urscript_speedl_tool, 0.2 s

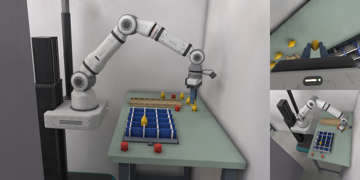R 306 360 1109, 1 100 1, -52 1 -86, 27. Camera 458, 1 27 96, 100 -2 0

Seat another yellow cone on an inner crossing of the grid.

speedl(in_tool([-0.076, 0.266, -0.036, 0.00, 0.01, -0.24]), a=5)
rq_move(255)
